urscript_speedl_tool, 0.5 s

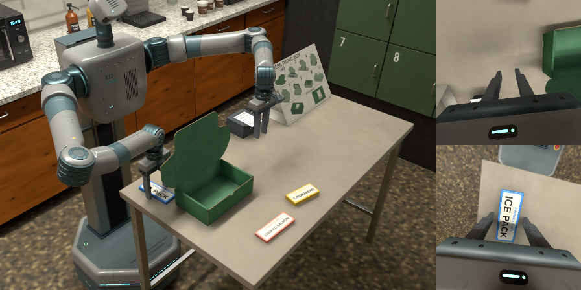R -229 1135 1318, -1 100 0, 61 0 79, 83. L 184 993 1516, 0 100 0, -67 0 -74, 38. Base. Camera 1155, 0 57 82, 100 -1 0

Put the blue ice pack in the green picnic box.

speedl(in_tool([0.001, -0.001, 0.001, 0.00, 0.00, 0.00]), a=5) # right
rq_move(91) # right
speedl(in_tool([0.000, 0.000, 0.000, 0.00, 0.00, 0.00]), a=5) # left
rq_move(179) # left
set_base([0.000, 0.000, 0.000])
